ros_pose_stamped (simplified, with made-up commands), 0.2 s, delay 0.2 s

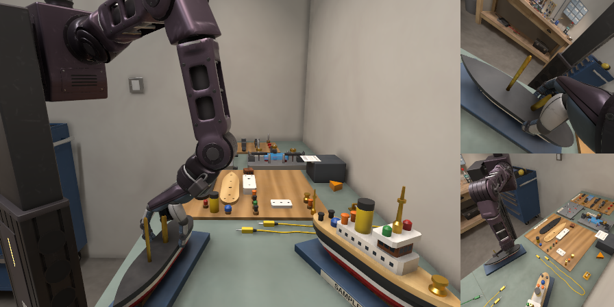R -26 -459 70, -7 -2 -100, -40 92 1, 50, tips 13 8 104, 20 70 105, 5 70 105, -9 36 47, -18 35 43. Base. Camera -312 -830 357, 77 58 -26, 60 -80 -1
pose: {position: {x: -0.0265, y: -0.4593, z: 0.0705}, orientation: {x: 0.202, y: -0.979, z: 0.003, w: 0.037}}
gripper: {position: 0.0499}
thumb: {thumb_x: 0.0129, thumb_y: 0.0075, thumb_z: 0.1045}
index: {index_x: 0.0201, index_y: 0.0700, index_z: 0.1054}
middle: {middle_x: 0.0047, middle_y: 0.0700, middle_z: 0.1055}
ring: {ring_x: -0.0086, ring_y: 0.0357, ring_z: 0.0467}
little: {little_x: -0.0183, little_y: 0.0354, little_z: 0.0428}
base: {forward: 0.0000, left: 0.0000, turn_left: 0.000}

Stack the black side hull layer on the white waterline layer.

pose: {position: {x: -0.0262, y: -0.4592, z: 0.0707}, orientation: {x: 0.203, y: -0.979, z: 0.003, w: 0.036}}
gripper: {position: 0.0718}
thumb: {thumb_x: 0.0128, thumb_y: -0.0044, thumb_z: 0.1035}
index: {index_x: 0.0200, index_y: 0.0819, index_z: 0.1054}
middle: {middle_x: 0.0047, middle_y: 0.0814, middle_z: 0.1055}
ring: {ring_x: -0.0086, ring_y: 0.0351, ring_z: 0.0497}
little: {little_x: -0.0183, little_y: 0.0344, little_z: 0.0453}
base: {forward: -0.0002, left: 0.0000, turn_left: 0.000}
